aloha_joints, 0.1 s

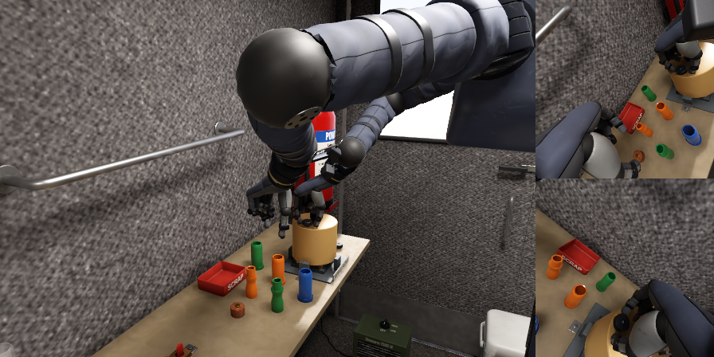R joints 66 17 -108 103 22 -75 99, 458 16 913, 0 -1 -100, 99 11 0, 18, tips 15 24 124, 15 70 126, 7 43 74, -10 40 65, -21 39 59. L joints 70 69 -105 127 27 -44 62, 423 222 977, 0 0 -100, -92 39 0, 29, tips 15 -17 124, 15 -77 125, 6 -44 74, -10 -40 66, -21 -39 60. Torso joints 847. Base. Camera -20 852 1305, 57 -78 -27, -81 -58 -2
[1.218, 1.209, -1.838, 2.224, 0.473, -0.775, 1.077, 0.30, 0.015, -0.017, 0.124, 0.015, -0.077, 0.125, 0.006, -0.044, 0.074, -0.010, -0.040, 0.066, -0.021, -0.039, 0.060, 1.151, 0.295, -1.887, 1.797, 0.384, -1.313, 1.724, 0.19, 0.015, 0.024, 0.124, 0.015, 0.070, 0.126, 0.007, 0.043, 0.074, -0.010, 0.040, 0.065, -0.021, 0.039, 0.059, 0.847, 0.000, 0.000, 0.000]

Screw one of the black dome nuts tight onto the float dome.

[1.217, 1.208, -1.838, 2.223, 0.471, -0.775, 1.078, 0.30, 0.015, -0.017, 0.124, 0.015, -0.077, 0.125, 0.007, -0.043, 0.075, -0.010, -0.040, 0.066, -0.021, -0.039, 0.060, 1.266, 0.390, -1.997, 1.811, 0.420, -0.880, 1.380, 0.18, 0.015, 0.023, 0.124, 0.015, 0.070, 0.126, 0.007, 0.043, 0.074, -0.010, 0.040, 0.065, -0.021, 0.039, 0.060, 0.848, 0.000, 0.000, 0.000]
